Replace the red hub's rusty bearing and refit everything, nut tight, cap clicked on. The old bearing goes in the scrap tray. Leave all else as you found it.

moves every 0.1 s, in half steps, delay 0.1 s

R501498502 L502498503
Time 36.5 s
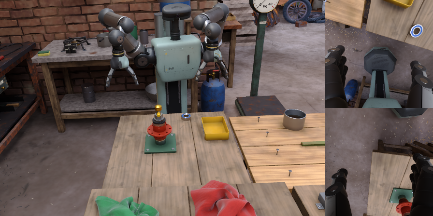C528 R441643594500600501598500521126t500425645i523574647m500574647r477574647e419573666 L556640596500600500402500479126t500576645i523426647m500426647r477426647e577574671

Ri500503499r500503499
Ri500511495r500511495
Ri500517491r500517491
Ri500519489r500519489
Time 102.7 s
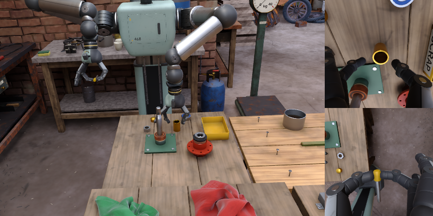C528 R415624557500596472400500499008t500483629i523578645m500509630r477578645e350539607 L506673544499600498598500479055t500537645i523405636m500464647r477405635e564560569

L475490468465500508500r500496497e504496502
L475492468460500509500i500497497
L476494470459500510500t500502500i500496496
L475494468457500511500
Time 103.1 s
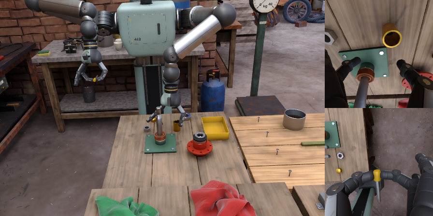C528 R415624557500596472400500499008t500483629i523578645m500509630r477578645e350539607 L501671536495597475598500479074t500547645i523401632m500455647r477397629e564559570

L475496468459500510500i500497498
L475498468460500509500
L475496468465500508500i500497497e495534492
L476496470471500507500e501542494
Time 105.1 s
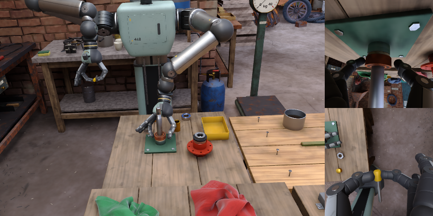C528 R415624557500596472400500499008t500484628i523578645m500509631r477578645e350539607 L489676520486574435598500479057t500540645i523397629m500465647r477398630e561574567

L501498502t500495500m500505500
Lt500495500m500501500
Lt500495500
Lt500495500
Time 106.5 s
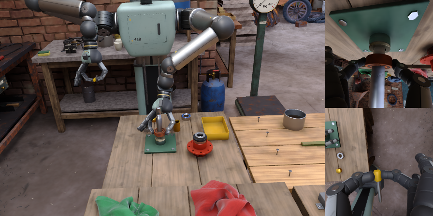C528 R415624557500596472400500499008t500484628i523578645m500509631r477578645e350539607 L489669520486574435598500479046t500532645i523409639m500469646r477412640e562571567

L500456500508500497500i500505503
L502474499517500496500i500507504
L502480499523500495500
L502484499525500494500
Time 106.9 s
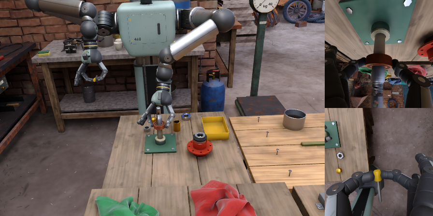C528 R415624557500596472400500499008t500484628i523578645m500509631r477578645e350539607 L489661520487580441598500479046t500532645i523416643m500469646r477414642e562564568

L501484497525500494500
L502486499526500496500
L502486499527500494500
L502486499526500493500
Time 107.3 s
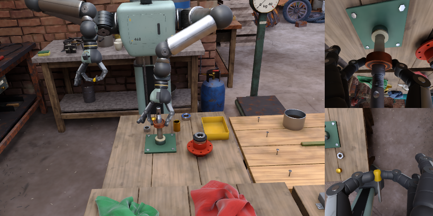C528 R415624557500596472400500499008t500484628i523578645m500509631r477578645e350539607 L489659519491590458598500479046t500532645i523419644m500469646r477414642e560560568

L501484497525500494500
L501486497526500496500e471490495
L502486499527500494500e461486494
L503486498526500493500e458492494
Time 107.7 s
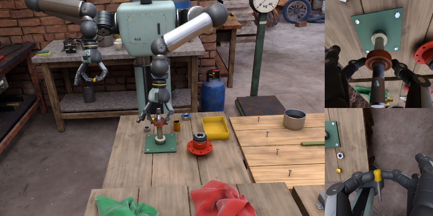C528 R415624557500596472400500499008t500484628i523578645m500509631r477578645e350539607 L489657519495597477598500478046t500532645i523419644m500469646r477414642e554558567

Rt500509496m500484489 L501486497525500494500
L502484499523500495500
L502482499523500495500
L502468499517498496500
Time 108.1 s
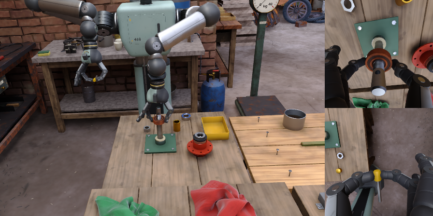C528 R415624557500596472400500499008t500484628i523578645m500509631r477578645e350539607 L489654519499600495598500478046t500532645i523419644m500469646r477413642e546557566

L503442501
L504416502e489440516
L505402504500502500500e488430522
L513406509500506500500e496432527
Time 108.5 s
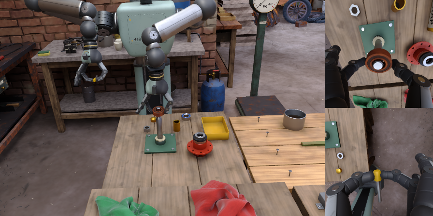C528 R415624557500596472400500499008t500484629i523578645m500509631r477578645e350539607 L489641518500600500598500479046t500532645i523419644m500469646r477413642e542550567

L527424513500508500500e511438529
L550456523500512500500e539458525
L575484533500516500500e566476522
L592512541500520500500e585494522
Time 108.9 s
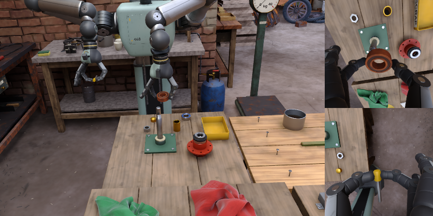C528 R415624557500596472400500499008t500484629i523578645m500509631r477578645e350539607 L496627522500600500596500471046t500532645i523419644m500469646r477413642e546537573

L603534546500524500500e597512521
L608550550502528499500
L607562548503530501500
L600568545501530502500
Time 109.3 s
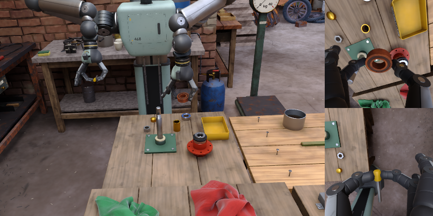C528 R415624557500596472400500499008t500484629i523578645m500509631r477578645e350539607 L518636531500600500589500454046t500532645i523419644m500469646r477413641e567538579

L597572545500530500500e585552529
L595576544500528500500e580560529
L591582542500526500500e574564531
L580580537500520500500e563566528
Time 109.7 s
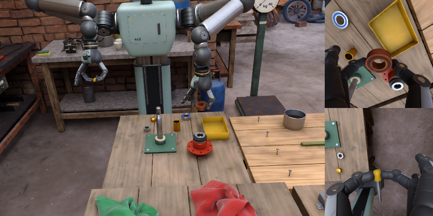C528 R415624557500596472400500499008t500484629i523578645m500509631r477578645e350539607 L539653540500600500577500436046t500532645i523419644m500469646r477413641e586548586

L564574530499514498500e548564524
L545560521499508498500e531552516
L526548514e520546509
L512530507e512532504
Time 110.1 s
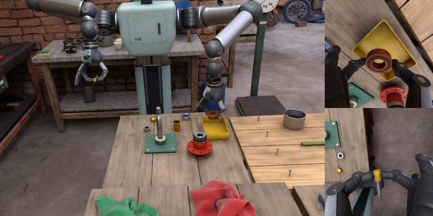C528 R415624557500596472400500499008t500484629i523578645m500509631r477578645e350539607 L552668546500600500570500429046t500532645i523419644m500469646r477413641e597561592

L503512505
hold
hold
hold
hold
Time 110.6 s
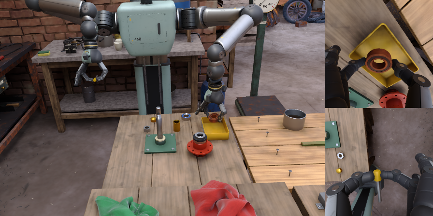C528 R415624557500596472400500499008t500484629i523578645m500509631r477578645e350539607 L553671546500600500570500429046t500532645i523419644m500469646r477413641e599565592

L498496501
hold
L498498501
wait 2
L499516503500498500500
L501534502500496500500
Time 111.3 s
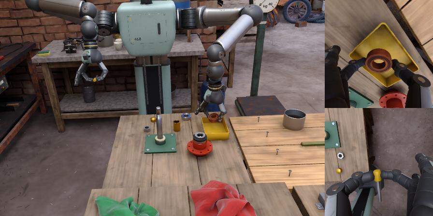C528 R415624557500596472400500499008t500484629i523578645m500509631r477578645e350539607 L552671546500600500571500429046t500532645i523419644m500469646r477413641e599565592

Rt500508496m500484488 L502542503
L499540503
L499534503e500536496
L499526503
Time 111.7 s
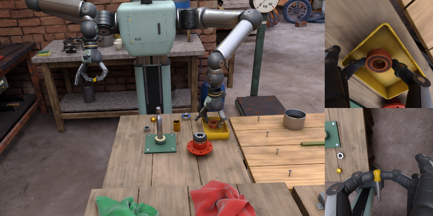C528 R415624557500596472400500499008t500483629i523578645m500509630r477578645e350539607 L552681546500600500572500430046t500532645i523419644m500469646r477413641e598570590

L502516503
hold
L499502503
hold
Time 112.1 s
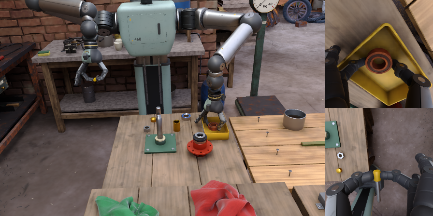C528 R415624557500596472400500499008t500483629i523578645m500508629r477578645e350539607 L553683546500600500572500430046t500532645i523419644m500469646r477413641e598574590

Lt500493499i500501500m500512498r500499499
Lt500497500m500504500r500499500
Lt500501500i500499500m500499500
L499500503i500499500r500499499
Lt500501500m500499500
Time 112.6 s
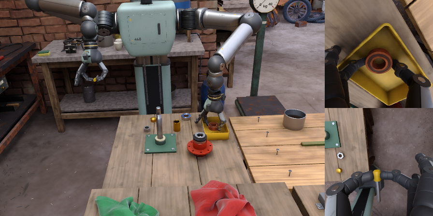C528 R415624557500596472400500499008t500483629i523578645m500508629r477578645e350539607 L553683546500600500572500430047t500533645i523420644m500468646r477414642e598574590

Rt500510495m500485490 Lt500501500m500499500
Lt500503500m500497500
L501498502t500507500i500493496m500493500r500494497
L501492502t500508500i500488493m500493500r500489493
L499472503i500484489r500488491
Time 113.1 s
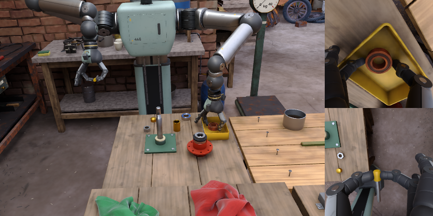C528 R415624557500596472400500499008t500483629i523578645m500508629r477578645e350539607 L553683546500600500572500430055t500537645i523416643m500464646r477411640e598574590

L499450503t500502500i500486490m500499500r500490492
L498426501i500490492r500493494
L499406503500498500500t500499500i500493494
L493390507500492500500r500497498e505450516
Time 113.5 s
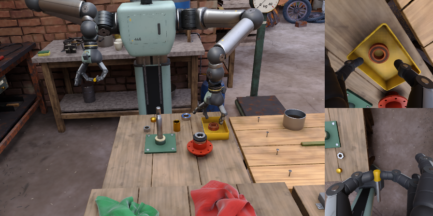C528 R415624557500596472400500499008t500483629i523578645m500508629r477578645e350539607 L552671546500600500572500430062t500540645i523400631m500461646r477400631e600570593

L487390513500486500500i500497497e497432514
L476406522500482500500e490432511
L466428531502480499500e487440506
L454464543502476499500e482464495
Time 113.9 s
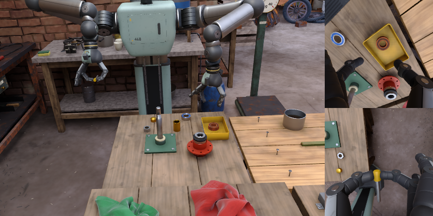C528 R415624557500596472400500499008t500483629i523578645m500508629r477578645e350539607 L549650550500600499579500438061t500540645i523400632m500461646r477397629e601557597

Rm500486491 L445498552500474500500i500496496e484488486
L438534559501470502500e480512472
L434560564501464502500i500497497e471524459
L434578564500464500500
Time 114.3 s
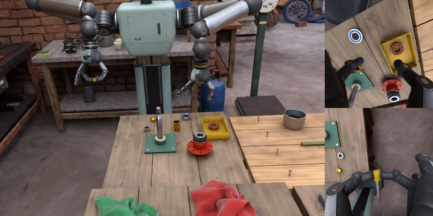C528 R415624557500596472400500499008t500483629i523578645m500508630r477578645e350539607 L536652561500600500590500456061t500540645i523400632m500461646r477398629e597553594

L438586559500468500500
L449582547501476502500i500497498e463562453
L462570536501484502500
L476556525498492501500i500496497
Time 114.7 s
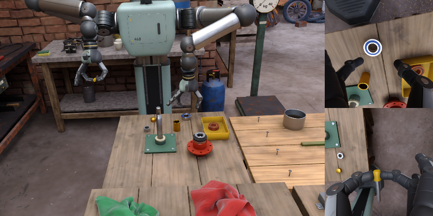C528 R415624557500596472400500499008t500483629i523578645m500508630r477578645e350539607 L524670572501600501597500476061t500540645i523400631m500461646r477398629e589563583

L486538516i500498498
L494520509
L498506504501500502500
L501500502i500498498
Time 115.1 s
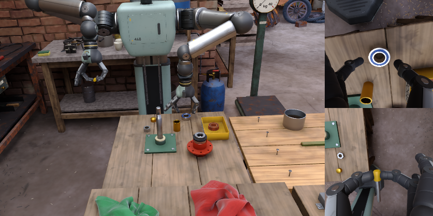C528 R415624557500596472400500499008t500483629i523578645m500508630r477578645e350539607 L521677574500600500598500478061t500540645i523399631m500461646r477398629e585570579

hold
hold
hold
L502514499t500501500m500499500
L502530499
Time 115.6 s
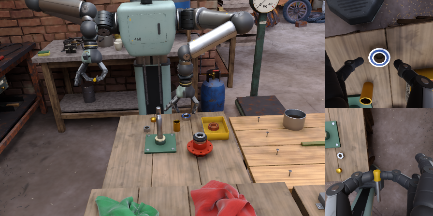C528 R415624557500596472400500499008t500483629i523578645m500508630r477578645e350539607 L521677574500600500598500479061t500540645i523399631m500461646r477398629e585570579

L502534499
L500526500
L500512500
hold
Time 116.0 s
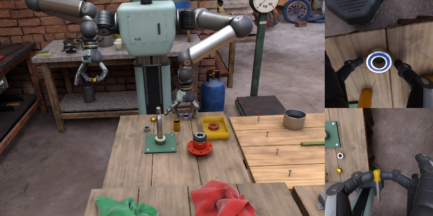C528 R415624557500596472400500499008t500483629i523578645m500508630r477578645e350539607 L521683574500600500598500479062t500541645i523399631m500461646r477398629e584574578

hold
Lt500498500i500498498m500502500
Rt500510494m500486492 Lt500495500m500505500
hold
Lt500495500m500505500
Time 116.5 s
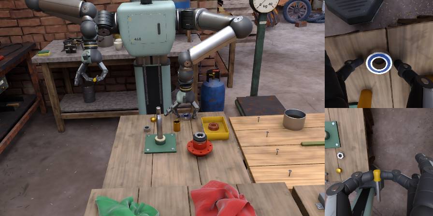C528 R415624557500596472400500499008t500483629i523578645m500508630r477578645e350539607 L521684574500600500598500478060t500539645i523400631m500462646r477398629e584575578

Lt500495500m500505500
Lt500495500m500505500
Lt500495500m500505500
Lt500499500m500500501
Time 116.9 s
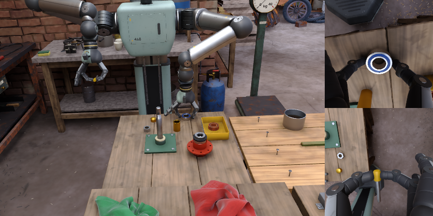C528 R415624557500596472400500499008t500483629i523578645m500509630r477578645e350539607 L521684574500600500598500478049t500534645i523400631m500468646r477398629e584575578

Lt500496499i500498498m500506499
Lt500493498i500501501m500512497r500504503
Lt500490498i500505504m500516496r500506505
Li500507505r500506505
Lt500490498i500507505m500515497r500506505
Li500507505r500506505
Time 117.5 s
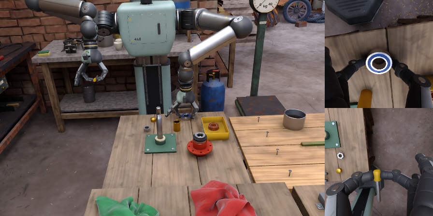C528 R415624557500596472400500499008t500483629i523578645m500509630r477578645e350539607 L521684574500600500598500478046t500533645i523406636m500469646r477403634e584575578

Li500507504r500507505
L501496502i500507504r500507505
L498482497i500506503r500504503
L492466488i500507504r500504502
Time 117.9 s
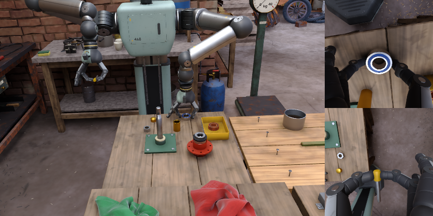C528 R415624557500596472400500499008t500483629i523578645m500509630r477578645e350539607 L521683574500600501598500478046t500533645i523414641m500469646r477410640e584575578

L483450473i500507503r500501501
L473436458e476456489
L465422442i500504501r500502501e464446485
L460416433r500501500e457444485
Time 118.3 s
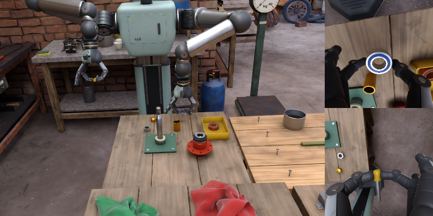C528 R415624557500596472400500499008t500483629i523578645m500509630r477578645e350539607 L517672566500600500598500478046t500533645i523421644m500469646r477412641e582568577

L455412426
L454412425r500502501e446444487
L452412421r500505502e436430489
L453416423e430436490
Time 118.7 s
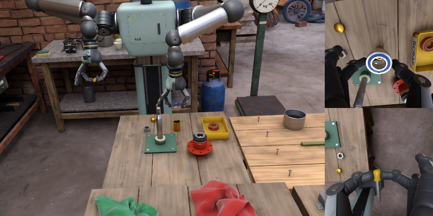C528 R415624557500596472400500499008t500483629i523578645m500509630r477578645e350539607 L507653550500600501598500478046t500533645i523423645m500469646r477414642e573556575

L451418420e428448491
L451422420r500504502e419448495
L455432422e414456495
L457444425497500499500e417474493
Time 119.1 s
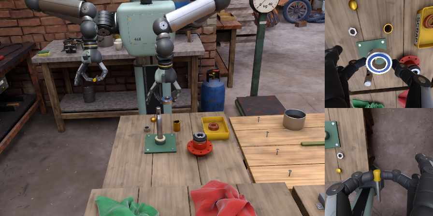C528 R415624557500596472400500499008t500483629i523578645m500509630r477578645e350539607 L497636532500600501598500478046t500533645i523423645m500469646r477420644e557543573

Rm500487493 L463468438e427496490
L472488452e438508488
L483510470e459516488
L493522485e479518490
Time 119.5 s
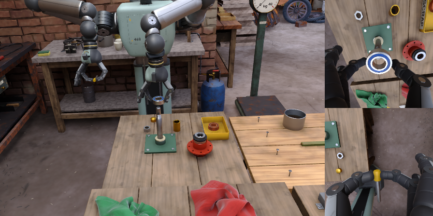C528 R415624557500596472400500499008t500483629i523578645m500509630r477578645e350539607 L489631519500600500598500478046t500533645i523423645m500469646r477422645e542540571

L501518497
hold
L502498503
hold
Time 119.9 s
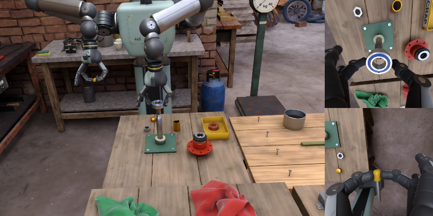C528 R415624557500596472400500499008t500483629i523578645m500509630r477578645e350539607 L488634518500600500598500478046t500533645i523423645m500469646r477422645e539542570

hold
hold
L504498502
L505498504
hold
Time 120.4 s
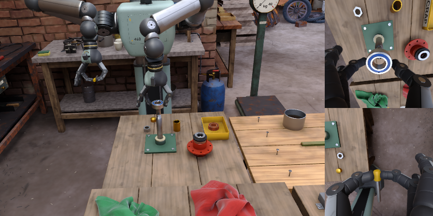C528 R415624557500596472400500499008t500483629i523578645m500509630r477578645e350539607 L488634518500600500598500478046t500533645i523423645m500469646r477422645e539542570

hold
hold
L502500506
L503504508
L502508506
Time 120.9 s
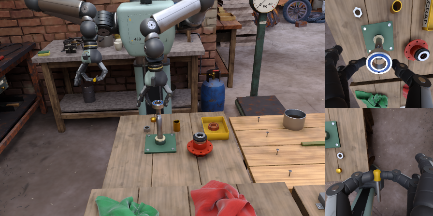C528 R415624557500596472400500499008t500483629i523578645m500509630r477578645e350539607 L489635519500600500598500478046t500533645i523423645m500469646r477422645e540542570

L500510504
L502518503
L502526503
L502542503
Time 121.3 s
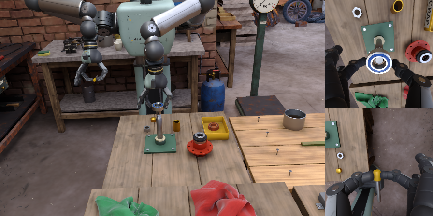C528 R415624557500596472400500499008t500483629i523578645m500509630r477578645e350539607 L488638519500600500598500478046t500533645i523423645m500469646r477422645e540544569

L502554503
L502558503
L504552502496500500500
L503536505488500503500
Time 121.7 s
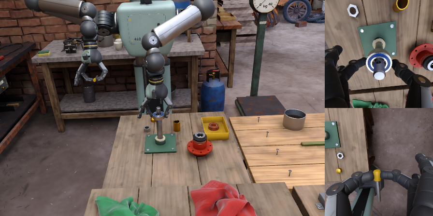C528 R415624557500596472400500499008t500483629i523578645m500509630r477578645e350539607 L488650519500600500598500479046t500533645i523423645m500469646r477422645e540550567

L504516507480500506500
L504506507475500506500e538494507
L503506508474500507500
L502508506474500507500
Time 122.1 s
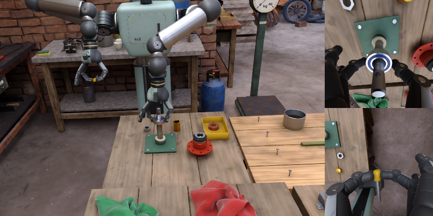C528 R415624557500596472400500499008t500483629i523578645m500509630r477578645e350539607 L489654519497599485598500479046t500533645i523423645m500469646r477422645e547552567

L502510506473500506500
L503510508474500504500
L503510508474500507500
L503510508474500507500
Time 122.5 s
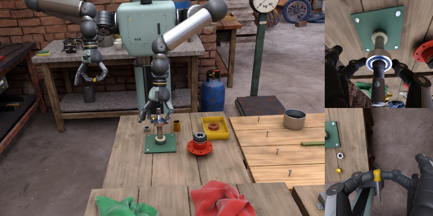C528 R415624557500596472400500499008t500483629i523578645m500509630r477578645e350539607 L489657520493594466598500479046t500533645i523423645m500470646r477422645e553553568

L503510508475500506500
L503512508474500504500
L503512508473500506500e506512498
L502512506473500506500
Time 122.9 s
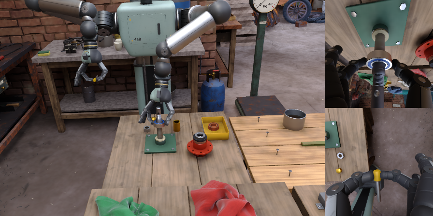C528 R415624557500596472400500499008t500483629i523578645m500509630r477578645e350539607 L489659520489585448598500479046t500533645i523423645m500470646r477422645e558555569

L502512506475500506500
L502522506482500505500
L503534505488500503500e510546494
L502548503e515564493
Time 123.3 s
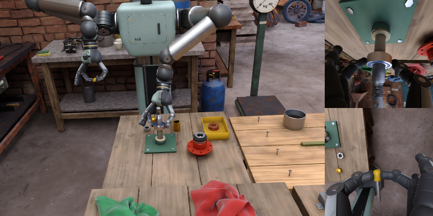C528 R415624557500596472400500499008t500483629i523578645m500509630r477578645e350539607 L489663520486575436598500479046t500533645i523423645m500470646r477422645e559559568

L502558503
L502552503
Rt500511493 L500536504e502536499
L500518504e507528500
